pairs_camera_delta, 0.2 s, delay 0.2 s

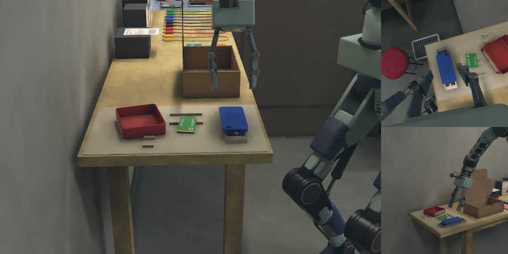R 100 -106 1156, 2 100 3, -100 2 -1, 74. Camera 524, -1 -90 -44

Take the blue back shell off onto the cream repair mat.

position x=-1 y=+64 z=+11 rotation rx=+0.0 ry=+0.0 rz=+0.3
